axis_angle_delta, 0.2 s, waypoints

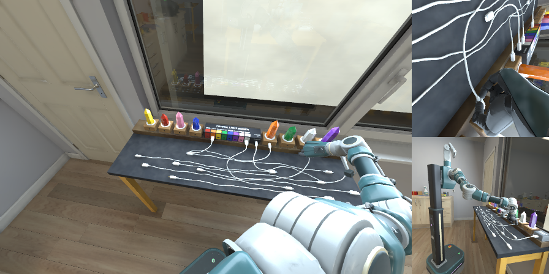R 189 -752 50, 29 -56 -77, 65 71 -27, 1, tips 18 35 107, 19 57 109, 6 45 63, -10 42 56, -22 42 51. Base. Head -35 48. Camera 114 -52 693, 55 -38 -75, -57 -82 0

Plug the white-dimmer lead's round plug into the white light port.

position: 0.2 -0.2 0.0; gripper: 0.1; thumb: 0.3 2.4 -1.7; index: 0.5 -2.4 -1.9; middle: 0.0 -0.1 0.1; ring: 0.0 0.0 0.0; little: 0.1 0.0 0.0
